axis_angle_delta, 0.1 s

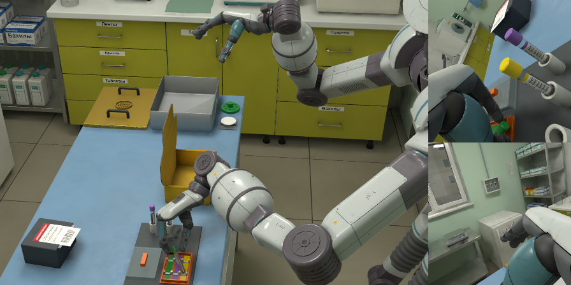R 691 -232 470, 69 36 -63, 61 -76 23, 119, tips 21 -14 152, 30 130 154, 6 130 155. L 753 224 41, -6 41 -91, -88 -45 -14, 11, tips 21 -36 153, 23 -80 155, 9 -54 93. Base. Camera 511 1496 1247, 8 -83 -55, -100 -10 0

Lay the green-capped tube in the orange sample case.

right position: 0.0 0.0 0.0; thumb: 0.0 0.0 0.0; index: 0.0 0.0 0.0
left position: 0.0 0.0 0.0; gripper: 0.4; thumb: 0.0 -0.5 0.0; index: 0.0 0.5 0.0; middle: 0.0 0.0 0.0
base: 0.0 0.0 0.0
